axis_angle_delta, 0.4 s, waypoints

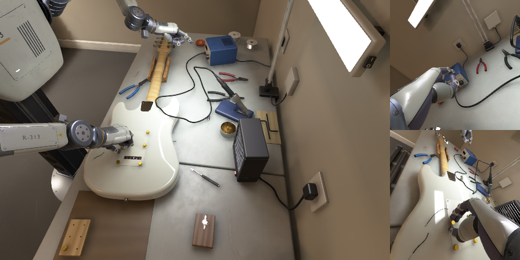R 422 -86 81, 0 0 -100, 32 95 0, 17, tips 14 31 124, 24 63 125, 7 63 125, -10 40 66, -21 39 60. L 429 464 138, 32 20 -93, -79 -48 -37, 0, tips 33 -78 94, 29 -110 121, 5 -40 64, -10 -37 59, -22 -37 54. Base. Camera 791 -405 716, -19 58 -79, 95 31 0

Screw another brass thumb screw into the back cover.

right position: 0.2 0.0 0.0; rotation: 0.00 0.00 1.00 8.9; thumb: 0.0 -0.1 -0.1; index: 0.0 0.0 0.0; middle: 0.0 0.0 0.0; ring: 0.0 0.0 0.0; little: 0.0 0.0 0.0
left position: 0.0 0.0 0.0; thumb: 0.0 0.0 0.0; index: 0.0 0.0 0.0; middle: 0.0 0.0 0.0; ring: 0.0 0.0 0.0; little: 0.0 0.0 0.0
base: 0.0 0.0 0.0
